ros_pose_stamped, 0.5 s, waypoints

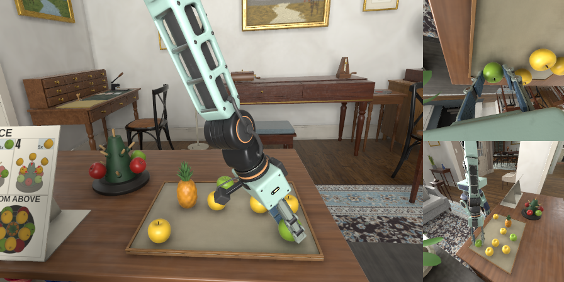R 426 -446 44, 27 -42 -87, 85 53 1, 49. Base. Camera -77 -361 417, 93 14 -33, 14 -99 -5
pose: {position: {x: 0.4262, y: -0.4459, z: 0.0443}, orientation: {x: 0.471, y: 0.843, z: -0.124, w: 0.228}}
gripper: {position: 0.0494}
base: {forward: 0.0000, left: 0.0000, turn_left: 0.000}

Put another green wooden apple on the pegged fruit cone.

pose: {position: {x: 0.4839, y: -0.3275, z: 0.1887}, orientation: {x: 0.231, y: 0.937, z: -0.180, w: 0.188}}
gripper: {position: 0.0429}
